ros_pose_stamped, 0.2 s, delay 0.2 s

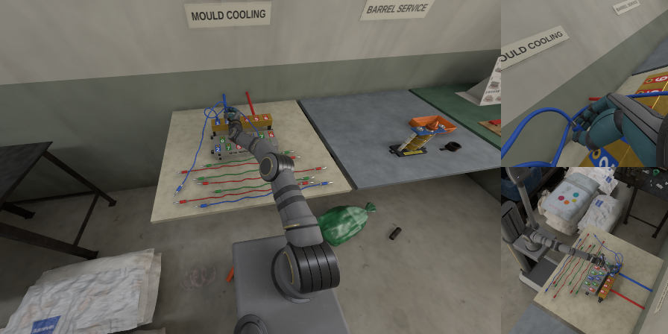R 810 152 164, 79 60 -10, 61 -79 2, 8, tips 11 27 104, 19 48 106, 4 47 105. Base. Head -9 52. Camera 13 146 674, 62 -9 -78, -15 -99 0
pose: {position: {x: 0.8103, y: 0.1519, z: 0.1637}, orientation: {x: -0.702, y: -0.244, z: -0.636, w: 0.207}}
gripper: {position: 0.0078}
thumb: {thumb_x: 0.0106, thumb_y: 0.0270, thumb_z: 0.1044}
index: {index_x: 0.0188, index_y: 0.0475, index_z: 0.1056}
middle: {middle_x: 0.0042, middle_y: 0.0472, middle_z: 0.1048}
base: {forward: 0.0000, left: 0.0000, turn_left: 0.000}
head: {pan: -0.149, tilt: 0.899}

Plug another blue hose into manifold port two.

pose: {position: {x: 0.8111, y: 0.1522, z: 0.1556}, orientation: {x: -0.702, y: -0.242, z: -0.636, w: 0.210}}
gripper: {position: 0.0000}
thumb: {thumb_x: 0.0151, thumb_y: 0.0527, thumb_z: 0.0941}
index: {index_x: 0.0170, index_y: 0.0345, index_z: 0.1002}
middle: {middle_x: 0.0042, middle_y: 0.0362, middle_z: 0.0989}
base: {forward: 0.0002, left: 0.0000, turn_left: 0.000}
